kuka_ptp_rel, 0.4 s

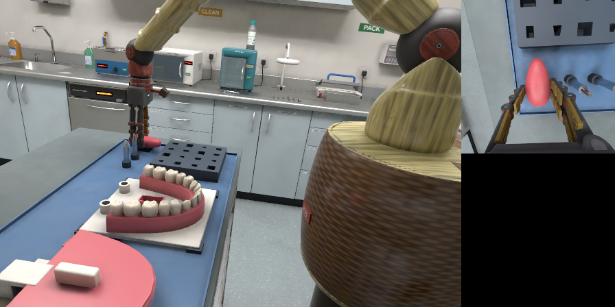R joints 30 53 23 55 0 48 -23, 683 -371 47, 0 0 -100, 12 99 0, 55. Torso joints 348. Base. Camera 415 565 404, -4 -92 -38, -100 0 10

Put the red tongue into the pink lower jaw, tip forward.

PTP_REL {A1 0.05, A2 -2.33, A3 -0.24, A4 1.18, A5 -0.01, A6 1.35, A7 -0.04}
GRIP(45.9)
